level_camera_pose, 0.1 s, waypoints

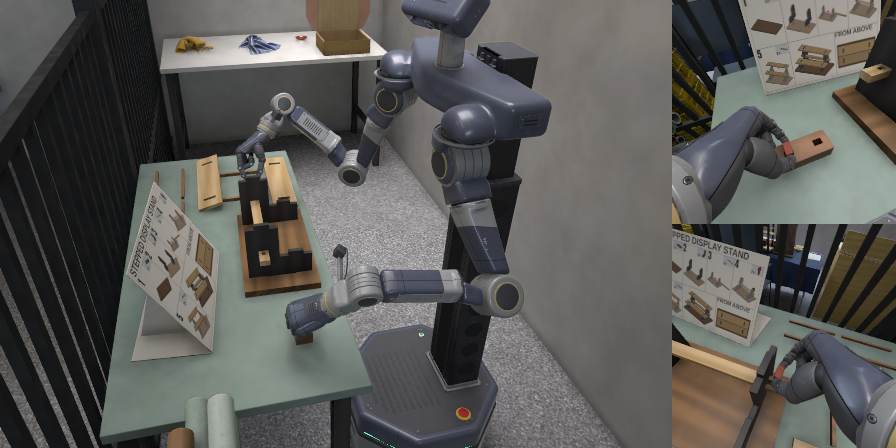R -247 752 1403, 9 89 -45, -98 0 -20, 8, tips 16 31 124, 15 62 125, 7 45 62, -10 43 56, -22 42 51. L -73 862 906, -10 88 46, 98 0 21, 9, tips 15 -30 125, 16 -64 126, 6 -43 74, -10 -40 66, -21 -39 60. Base. Camera 916, 0 55 84, 100 0 0
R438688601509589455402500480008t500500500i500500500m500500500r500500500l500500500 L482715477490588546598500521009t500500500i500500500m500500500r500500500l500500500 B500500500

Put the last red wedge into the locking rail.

R438688601509589455402500480000t501519494i503482493 L482715477490588546598500522000t502480493i503520493m500500497r500499497l500500497
